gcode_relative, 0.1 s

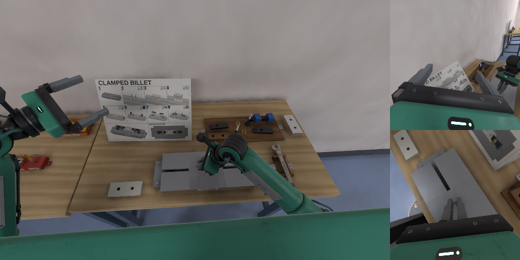R 426 -45 931, 19 46 -87, 92 -38 0, 11. L 489 252 1254, 67 -73 -7, -70 -61 -36, 110. Base. Head -4 52. Camera 129 -4 1545, 61 -4 -79, -7 -100 0

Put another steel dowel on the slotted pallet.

T1 G91 G1 X-0.1 Y0.0 Z-2.6 A0.2 B0.0 C0.0 S0.0
